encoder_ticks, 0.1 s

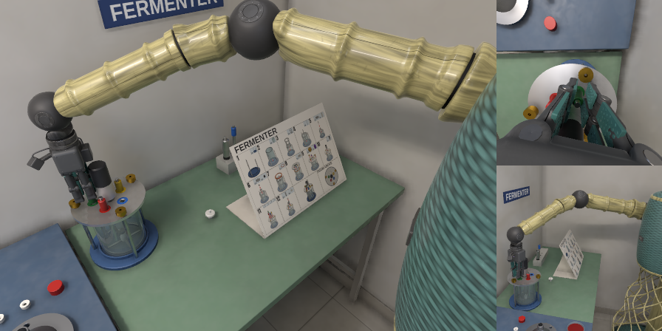R joints 101 -2 52 51 -55 -69 -15, 939 109 225, -1 0 -100, 84 -54 -1, 17. Torso joints 749. Base. Camera 208 408 784, 46 -66 -59, -83 -56 -2
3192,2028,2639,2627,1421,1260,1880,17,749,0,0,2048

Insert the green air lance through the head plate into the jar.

3188,2029,2640,2628,1416,1263,1882,0,749,0,0,2048
